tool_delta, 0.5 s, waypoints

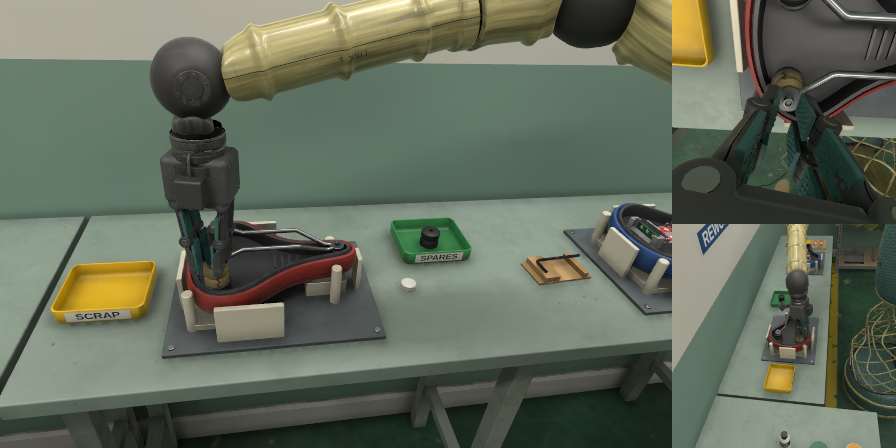R -150 387 486, 0 100 -7, 100 0 -8, 18. Camera 511, 3 56 83, 100 -5 0

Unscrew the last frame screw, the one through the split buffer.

R504490502507500600500
